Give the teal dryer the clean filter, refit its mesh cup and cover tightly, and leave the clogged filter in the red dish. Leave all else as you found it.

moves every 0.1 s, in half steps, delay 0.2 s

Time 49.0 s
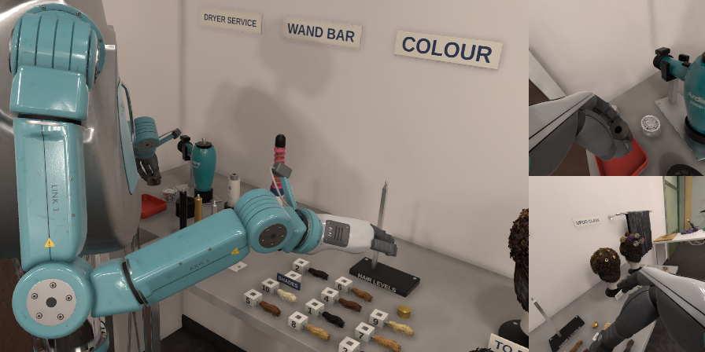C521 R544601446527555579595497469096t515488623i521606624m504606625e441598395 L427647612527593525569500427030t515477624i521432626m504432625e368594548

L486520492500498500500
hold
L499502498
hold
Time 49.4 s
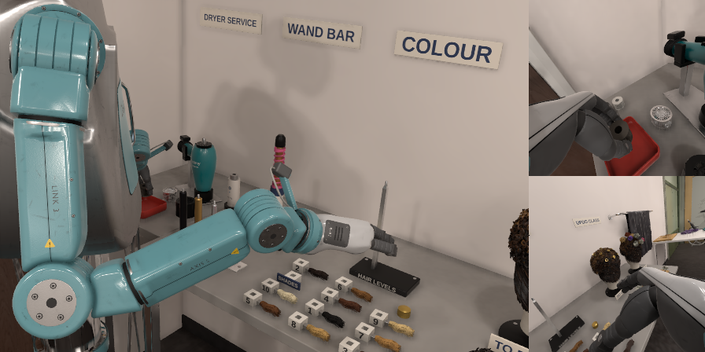C521 R544601446527555579595497469096t515488623i521606624m504606625e441599395 L423653609526593526570500429030t515477624i521432626m504432625e365592546

hold
L502506499499500503500
L502516499
L501526497498500504500
L502532496
L502534499
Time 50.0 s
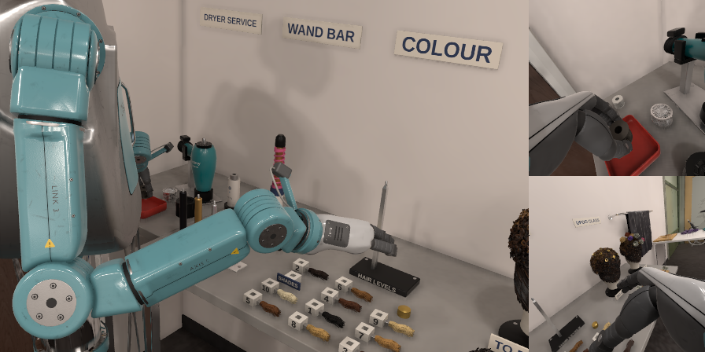C521 R544601446527555579595497469096t515488623i521606624m504606625e441599395 L423655609525593526570501429030t515477624i521432626m504432625e366593546

L500532500
L500524500
L500518500
L500512500
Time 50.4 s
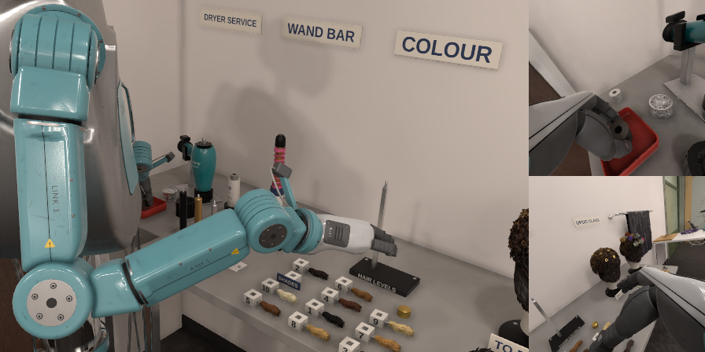C521 R544601446527555579595497469096t515488623i521606624m504606625e441599395 L423662609524594525570501429030t515477624i521432626m504432625e369595545

L500508500e501498506
hold
Lt500488497i500508498
hold
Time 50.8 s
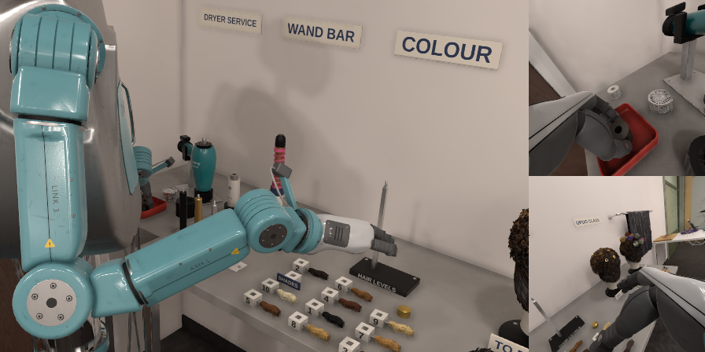C521 R544601446527555579595497469096t515488623i521606624m504606625e441598395 L423664609524594525570501429030t515477624i521432626m504432625e369595546

hold
Lt500494499i500504499m500502499
L500498500t501500500i499500500m500501500
L500496500t501501500i500499500m500499500
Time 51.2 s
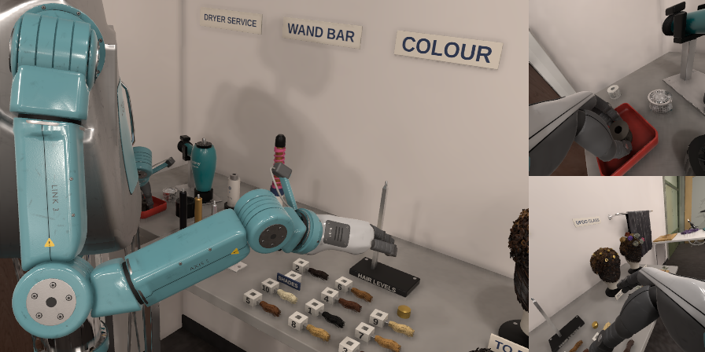C521 R544601446527555579595497469096t515488623i521606624m504606625e441598395 L423664609524594525570501429030t515477624i521432626m504432625e369595546

L500496500t500501500i500498500m500498500
L499488498t500502500i500498500m500497500
L496476498t500502500i500497500m500497500
L489464502498496501500t500503500i500495500m500496500
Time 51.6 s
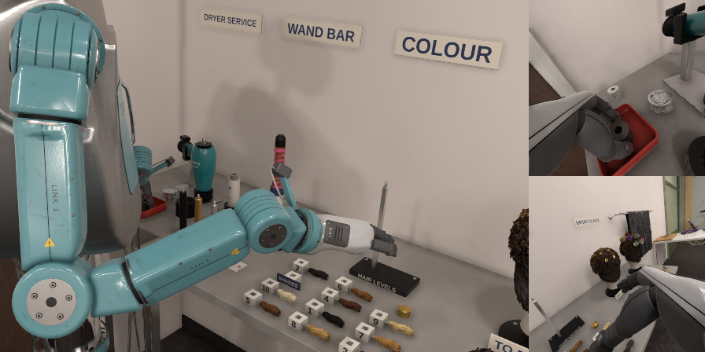C521 R544601446527555579595497469096t515488623i521606624m504606625e441598395 L423664609524594525570501429034t515479624i521431626m504430626e369595546

L483456510498492501500t500501500
L468462536500486500500e486490515
L453472558500482500500e489490528
L444484578498478501500e494492534
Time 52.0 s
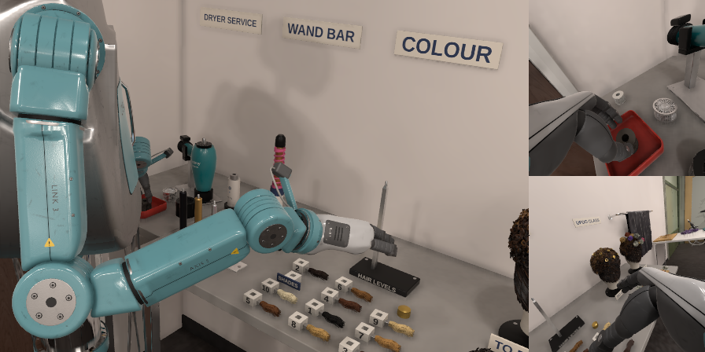C521 R544601446527555579595497469096t515488623i521606624m504606625e441598395 L420655610523594525573500432041t515481624i521425626m504426626e366593547

L443494583498478501500e503494536
L449500575500480500500e506496534
L459502560500484500500e506496529
L472504543500488500500
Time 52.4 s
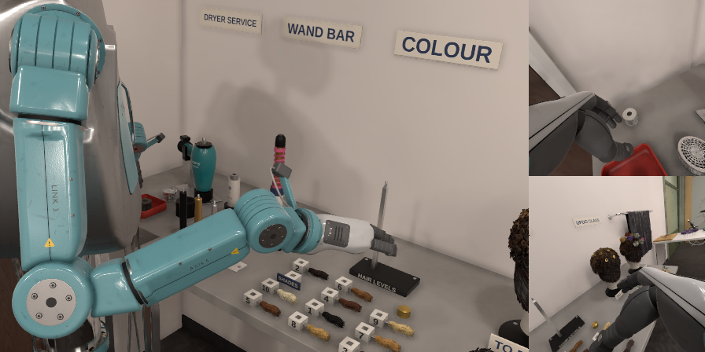C521 R544601446527555579595497469096t515488623i521606624m504606625e441598395 L410653624519594527582500442041t515481624i521425626m504425626e365591552

L483502526500492500500
L493500511
hold
hold
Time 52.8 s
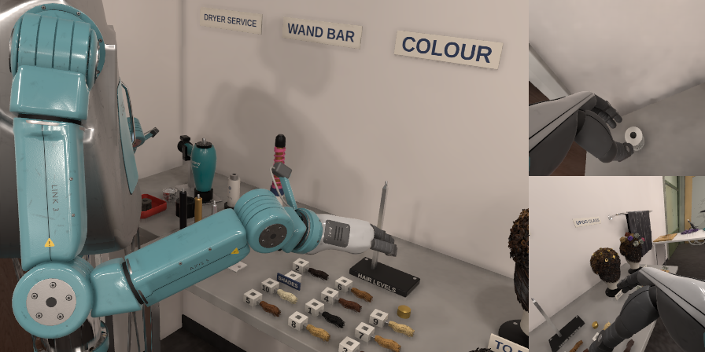C521 R544601446527555579595497469096t515488623i521606624m504606625e441598395 L403653634517594529587500450041t515481624i521425626m504425626e366591557

hold
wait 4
L503510501t500505500i500496500m500495500
L505518504i500495500
L505528509
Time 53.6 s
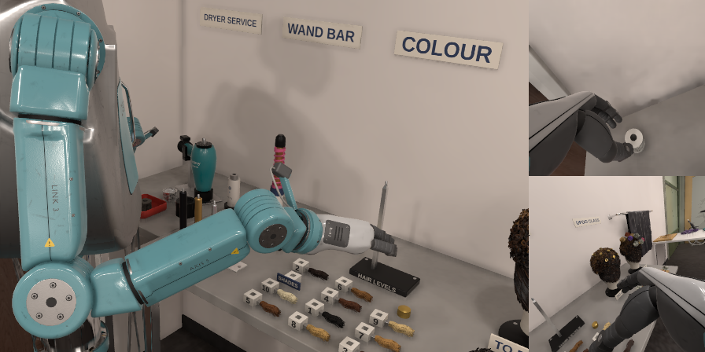C521 R544601446527555579595497469096t515488623i521606624m504606625e441598395 L403653634517594529587500450042t515481624i521425626m504425626e367591557

L506534510
L506538510
L506534510
L505526509
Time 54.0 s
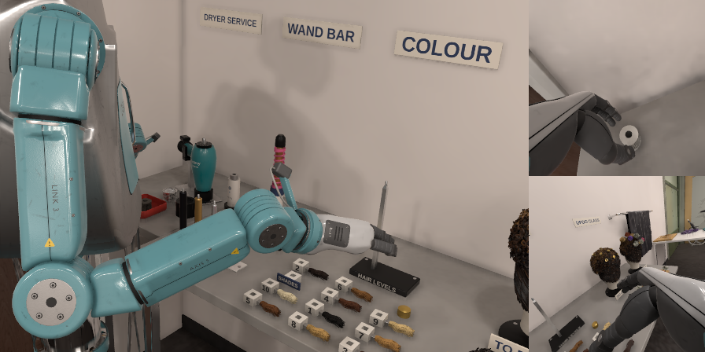C521 R544601446527555579595497469096t515488623i521606624m504606625e441598395 L404659635517594529587500450051t515486624i521420626m504421626e370593558

L503518505
hold
hold
L500500500
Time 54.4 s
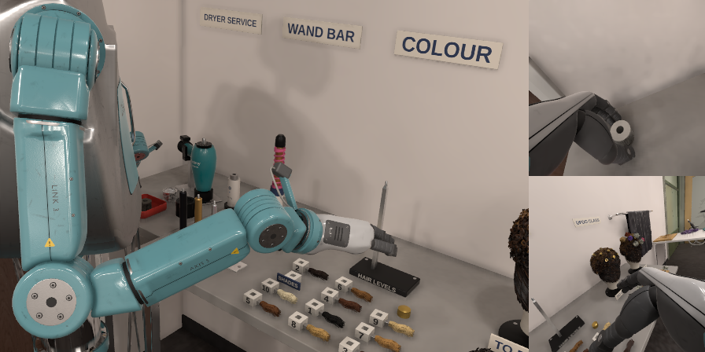C521 R544601446527555579595497469096t515488623i521606624m504606625e441598395 L405665637517594529587500450051t515486624i521420626m504421626e374594559

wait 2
L501502502t500493500i500506500m500506500
Lt500487500i500512500m500512500
Lt500487500i500513500m500513500
L500498500t500489500i500513500m500513500
L500488500t500499499i500502499m500501499
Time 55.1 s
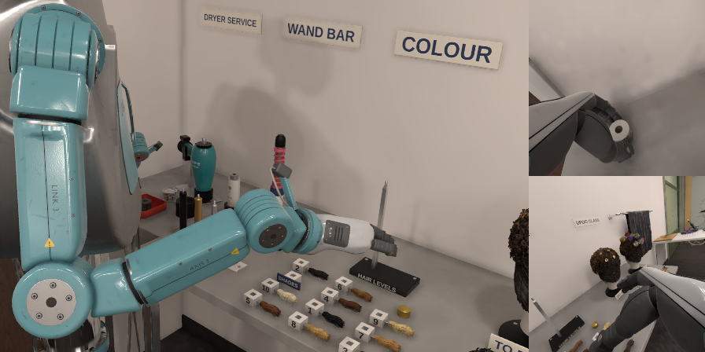C521 R544601446527555579595497469096t515488623i521606624m504606625e441598395 L405665638517594529587500450034t515477625i521428626m504429626e374594560

L500476500500502500500t501494498i500503498m500500498e484490505
L502454499500506500500t501488497i500504498m500501498e473484505
L507434500500510500500t501487497i499506498e465482504
L521416499500514500500i499507499m501504499e467480508
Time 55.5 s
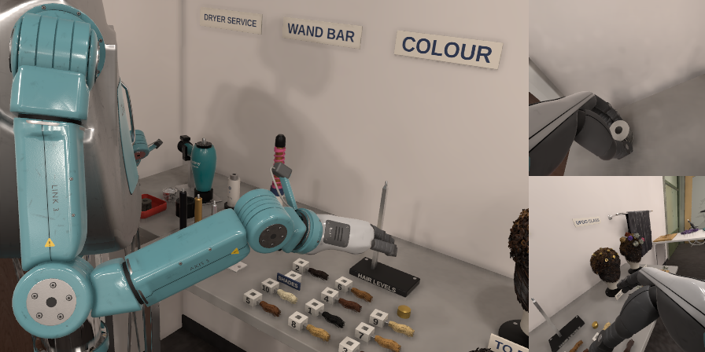C521 R544601446527555579595497469096t515488623i521606624m504606625e441598395 L405661637517594529586500449032t515477624i521431625m504431625e371592560

L534404498500518500500e474480515
L546404498500518500500e486482523
L557410498500518500500i500508498m500505499
L571418497500518500500
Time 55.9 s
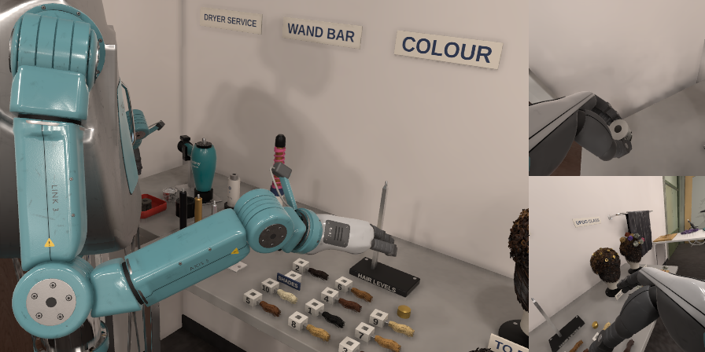C521 R544601446527555579595497469096t515488623i521606624m504606625e441598395 L410643637520594527580500440031t515476624i521431626m504430625e365588563

L577424496500520500500
L584430496498520501500e536496548
L588438496498518501500e546494554
L593444496500518500500e556496550
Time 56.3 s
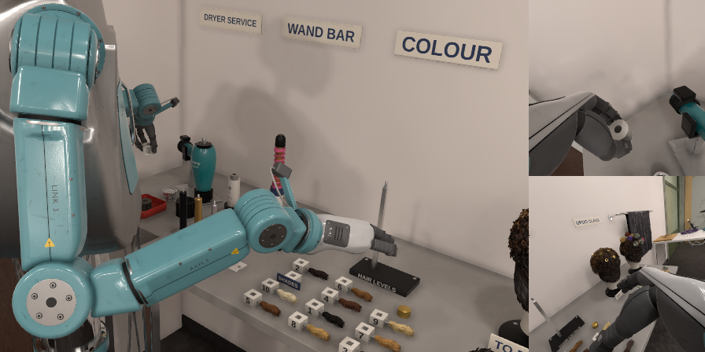C521 R544601446527555579595497469096t515488623i521606624m504606625e441598395 L425626636523594524571500430030t515476624i521431625m504431626e371588571

L595450495500518500500e563498546
L596460494500518500500e568498543
L595468495499516498500e570496535
L581480496499514498500
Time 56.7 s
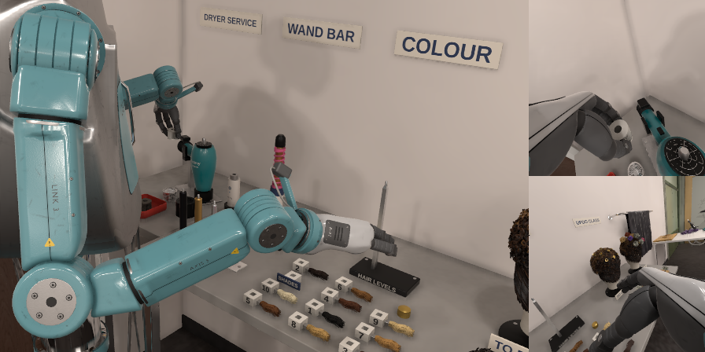C521 R544601446527555579595497469096t515488623i521606624m504606625e441599395 L445614635526594521561501421030t515476624i521431625m504431626e384587582

L565492496500512500500
L540504497500508500500
L522508498499506498500
L509508499
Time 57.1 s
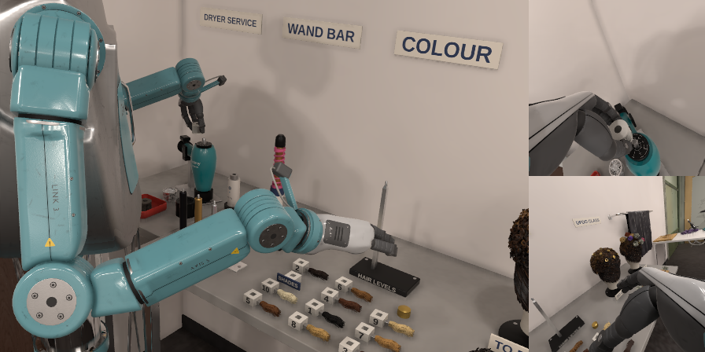C521 R544601446527555579595497469096t515488623i521606624m504606625e441598395 L460611634527594518554500416030t515476624i521431625m504431626e393586585

hold
hold
hold
L500502500
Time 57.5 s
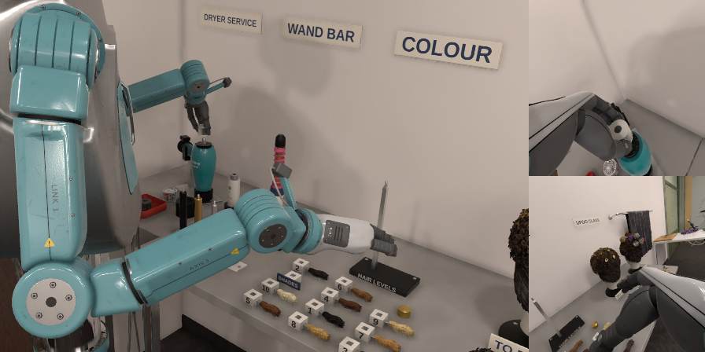C521 R544601446527555579595497469096t515488623i521606624m504606625e441598395 L463612634528594517552500415030t515476624i521431625m504431626e395587585

L500508500499500503500
L501510502499500505500
L501510502
L500510500
L499512498
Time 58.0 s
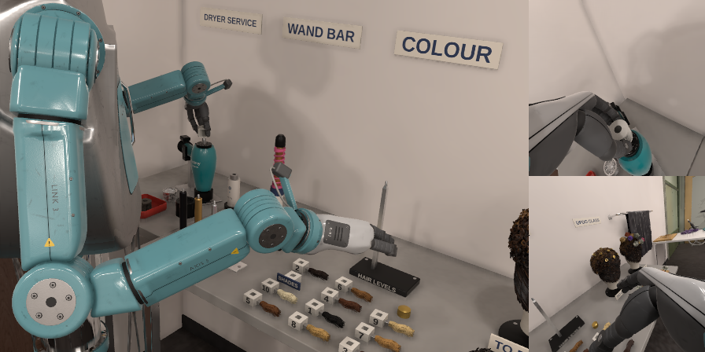C521 R544601446527555579595497469096t515488623i521606624m504606625e441598395 L463614634526595516552500415030t515476624i521431625m504431626e396587585

L500512500
L500512500
L500510500
L500510500
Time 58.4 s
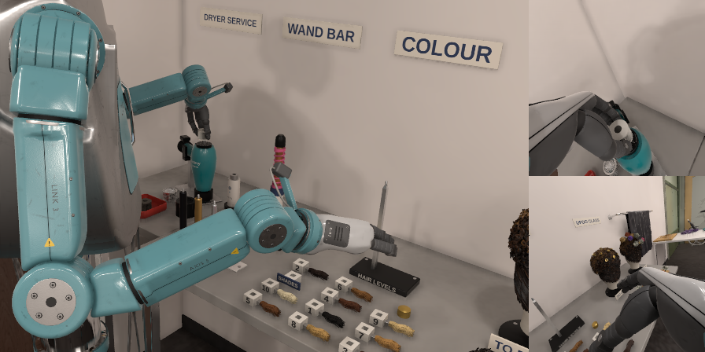C521 R544601446527555579595497469096t515488623i521606624m504606625e441598395 L463616634526595516552500415030t515476624i521431625m504431626e395587584

L500510500
L500512500
L500510500
hold
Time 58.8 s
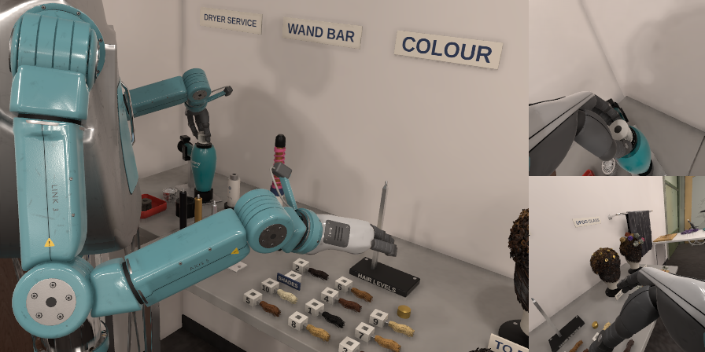C521 R544601446527555579595497469096t515488623i521606624m504606625e441598395 L463618634526595516552500415030t515476624i521431625m504431626e395588584

hold
Lt501490498i499506498
Lt501496499i500503499m500502499
L500498500t500501500i501500500m500499500
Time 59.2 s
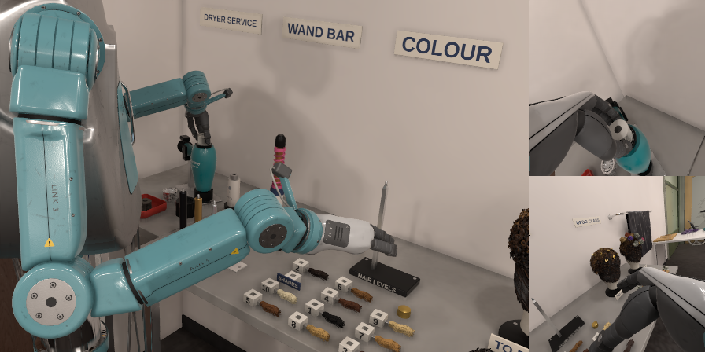C521 R544601446527555579595497469096t515488623i521606624m504606625e441598395 L463619634526595516552500415030t515476624i521431625m504431626e395588583

L500496500i500499500
L500488500t500501500i500498500m500498500
L497480499t500502500i500498500m500497500e499492510
L493468497t500504500i500496500m500496500e497490514
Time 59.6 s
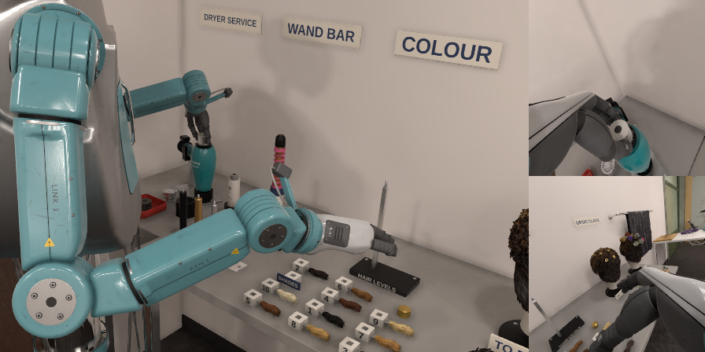C521 R544601446527555579595497469096t515488623i521606624m504606625e441598395 L463619634526595516552500415034t515478624i522430625m504430626e395588583

L487464494500498500500t500509500i500490500m500491500
L474476492500496500500t500510500i500489500m500489500
L457496491500496500500
L441524487500494500500
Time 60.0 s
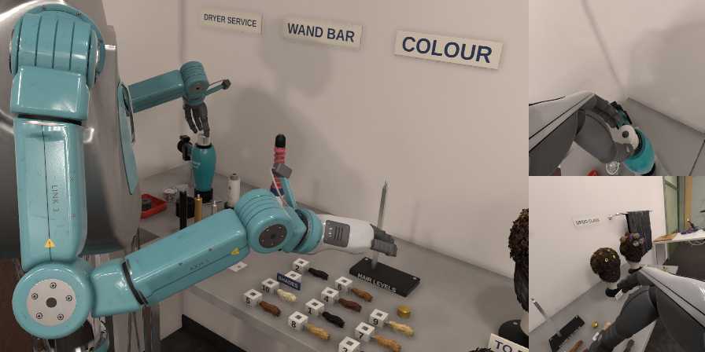C521 R544601446527555579595497469096t515488623i521606624m504606625e441598395 L460612633526595517553500415051t515486624i522420625m504420626e393587585

L432546485500492500500i499499500m500499500
L432564485502492499500e435506457
L438576486501492497500e439504457
L444586489501490497500e453508456
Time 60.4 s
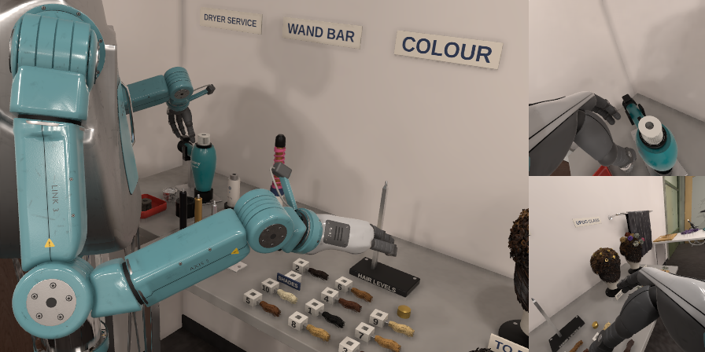C521 R544601446527555579595497469096t515488623i521606624m504606625e441598395 L447620630526595518557500418058t515490624i521417625m504416626e381588578

L454590490502490499500e470512457
L464590491502492499500e485512463
L474586492502492499500e496512470
L484572496500494500500
